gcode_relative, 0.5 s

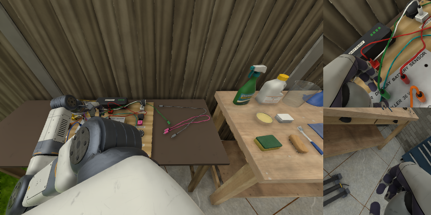R 392 -471 1092, 0 0 -100, 100 0 0, 6, tips 18 32 106, 18 62 108, 7 44 74, -10 40 66, -22 39 59. L 40 686 899, 7 -6 -100, -66 -75 0, 28, tips 15 -26 125, 21 -74 125, 4 -64 126, -10 -43 56, -22 -42 51. Base. Head 58 43. Camera 93 70 1448, 38 62 -69, 85 -52 0

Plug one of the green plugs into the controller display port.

T1 G91 G1 X0.0 Y0.0 Z0.0 A0.0 B0.0 C0.0 S6.7
T2 G91 G1 X2.6 Y-1.1 Z1.5 A0.5 B0.8 C0.3 S27.5
